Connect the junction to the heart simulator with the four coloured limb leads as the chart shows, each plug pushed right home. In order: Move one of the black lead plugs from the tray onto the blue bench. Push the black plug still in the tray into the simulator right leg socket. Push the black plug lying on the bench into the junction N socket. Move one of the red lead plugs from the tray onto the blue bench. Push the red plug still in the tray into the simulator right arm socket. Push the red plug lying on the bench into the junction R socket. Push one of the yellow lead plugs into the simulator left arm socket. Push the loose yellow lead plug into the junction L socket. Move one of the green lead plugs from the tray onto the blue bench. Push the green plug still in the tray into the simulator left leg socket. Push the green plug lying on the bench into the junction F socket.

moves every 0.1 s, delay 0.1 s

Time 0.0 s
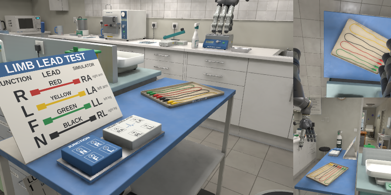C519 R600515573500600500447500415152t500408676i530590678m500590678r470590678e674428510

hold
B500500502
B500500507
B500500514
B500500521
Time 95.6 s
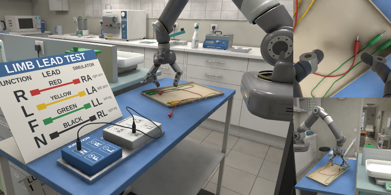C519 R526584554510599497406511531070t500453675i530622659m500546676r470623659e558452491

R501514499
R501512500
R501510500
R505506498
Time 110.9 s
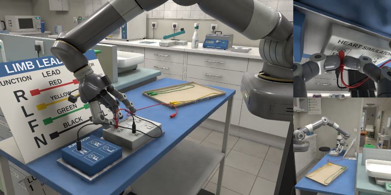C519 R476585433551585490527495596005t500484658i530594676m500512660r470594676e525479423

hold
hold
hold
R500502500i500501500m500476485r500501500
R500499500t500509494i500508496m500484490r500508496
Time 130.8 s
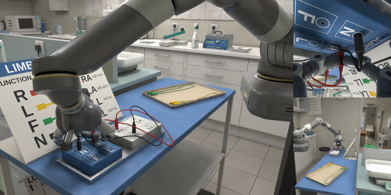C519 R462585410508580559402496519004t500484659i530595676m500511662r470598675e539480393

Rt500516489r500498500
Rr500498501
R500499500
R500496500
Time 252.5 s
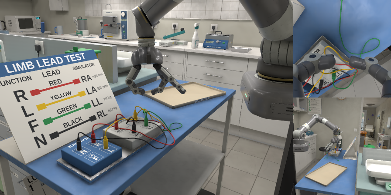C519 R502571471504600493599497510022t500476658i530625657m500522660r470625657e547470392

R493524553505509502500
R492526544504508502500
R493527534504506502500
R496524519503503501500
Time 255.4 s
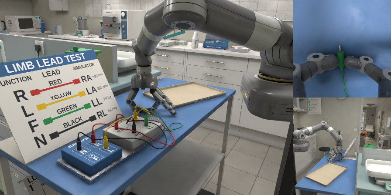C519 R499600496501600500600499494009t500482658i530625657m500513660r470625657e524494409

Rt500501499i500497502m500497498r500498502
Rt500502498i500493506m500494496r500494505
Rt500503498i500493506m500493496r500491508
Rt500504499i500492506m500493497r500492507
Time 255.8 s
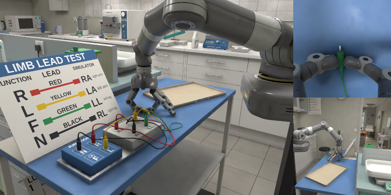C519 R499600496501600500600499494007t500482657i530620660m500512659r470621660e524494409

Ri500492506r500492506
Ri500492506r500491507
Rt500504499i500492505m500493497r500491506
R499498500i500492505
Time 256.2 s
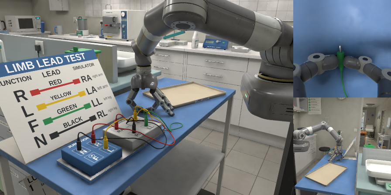C519 R499600496503600500600497494006t500482657i530615664m500512660r470615665e524494409

R498491500t500505498i500492505r500493505
R499481498500499502500i500492505m500492496r500492505
R502472495500498501500i500492505r500493504
R506468486500494500500i500492505r500496502
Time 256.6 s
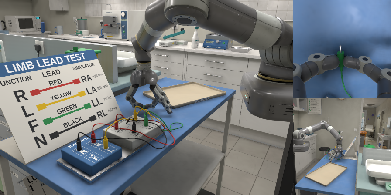C519 R499594496502600500600498495006t500483657i530606670m500512660r470607671e525491408

R510468475500488499500i500491504r500495502
R514468464500483498500i500492504r500495503
R517469456500480497500r500494503e539471466
R517470452501477496500
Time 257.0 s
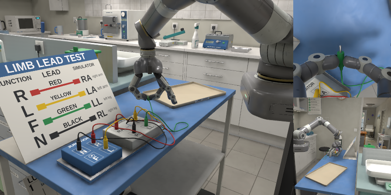C519 R504580483503600501599497515006t500483657i530596675m500512660r470600674e536478400

R516472449501476496500
R513474447501474496500r500498501
R509477445501472495500
R503481444502471495500
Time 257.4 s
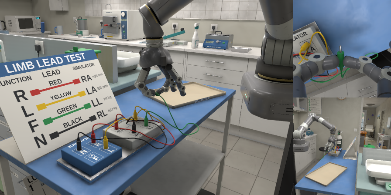C519 R510569464506600504589493546006t500483657i530595676m500512660r470597676e559466384

R496484442502470496500
R490487441503469496500
R485491442503469497500
R481495443503468497500
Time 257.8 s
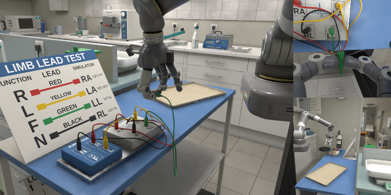C519 R508561435508599514553484583006t500483657i530595676m500512660r470596676e580461376

R477497445503468498500
R474500446503468499500
R471503448504467500500e503508492
R467506451504467500500e497510492
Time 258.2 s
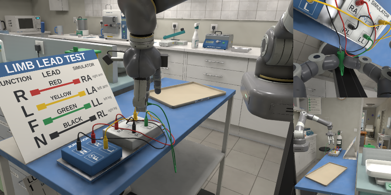C519 R499560414503598521513479597006t500483657i530595676m500512660r470596676e587462373

R463509455503466501500e491510495
R459513461503466502500
R456518467503467503500
R455522473503468503500
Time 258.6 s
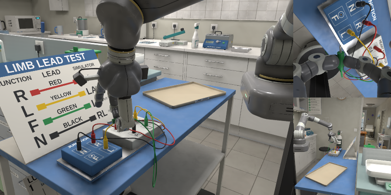C519 R481565392488596526458472586006t500483657i530595676m500512660r470596676e583467370

R455524479502471503500
R460526486501476504500
R469528493500482503500
R479526498500490502500
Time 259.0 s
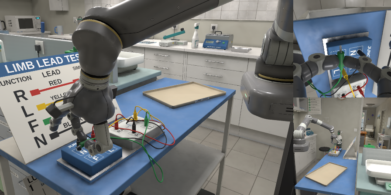C519 R462576382476594522428467561006t500483657i530595676m500512660r470596676e572473370

R488520502499496502500
R495513504
R498505504
hold
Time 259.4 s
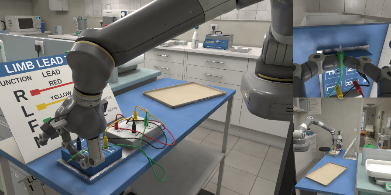C519 R458584382473594520424466556006t500483657i530595676m500512660r470596676e566478371

hold
hold
R499506503
R497512505
R496514506
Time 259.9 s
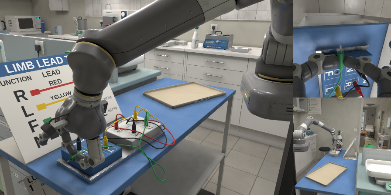C519 R457584383473594520425466556006t500483657i530595676m500512660r470596676e566478371

R496512505
R496511503
R497510502
R498509503
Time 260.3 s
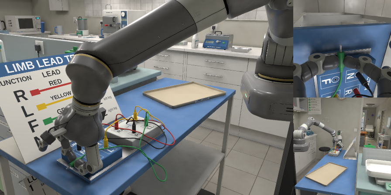C519 R455590385473594520425466556005t500483657i530595676m500512660r470596676e562481371

R499505502
R500502501
hold
hold
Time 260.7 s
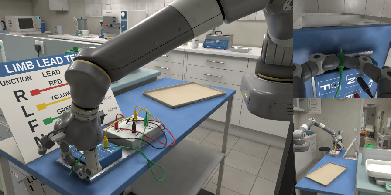C519 R455593385473594520425466556005t500483657i530595676m500511660r470596676e561483371

hold
hold
Rt500506497i500502499m500491495r500501499
Rt500510495i500504498m500484491r500503498
Rt500514492i500503498m500478486r500502499
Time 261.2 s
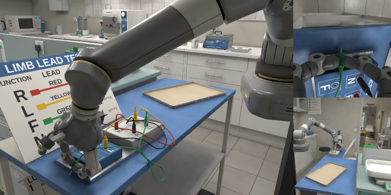C519 R455593385473594520425466557005t500483657i530595676m500511660r470596676e561483371

Ri500501500r500499500
R500499501t500515492i500498501m500477486
R500495498
R501488495m500477485r500499501e506498497
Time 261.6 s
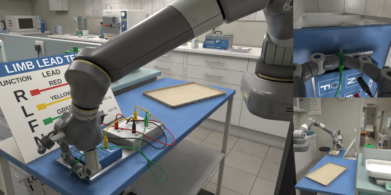C519 R455593385473594520425466557005t500483658i530597676m500511660r470596676e561483371

R503480493
R506476493501499499500
R506479498504496493500
R506483504507492487500
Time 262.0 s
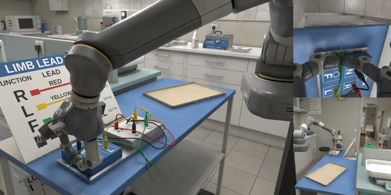C519 R457584382474594521423467555004t500484658i530596676m500511661r470595676e565480370

R507483511512487480500
R511480515517484476500
R511479516518485477500
R510480513516488481500
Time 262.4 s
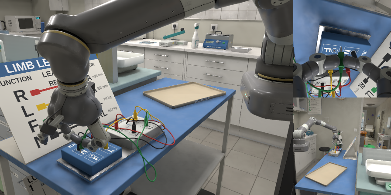C519 R461576388496593537407483532004t500484658i530595676m500511661r470595676e558480374

R508488510513491486500
R505498506509494491500
R502512503505497495500
R501521502
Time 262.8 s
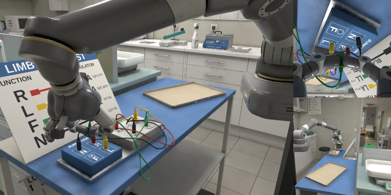C519 R464572392506585552402496519004t500484658i530595676m500511661r470595676e553485375

R500521501
R500517500
R500510500
hold
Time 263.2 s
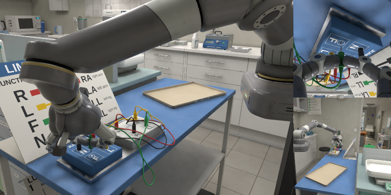C519 R464581392507585553402497519004t500484658i530595676m500511661r470595676e551491374

hold
hold
hold
R500501499503500500500
R501502499505500499500
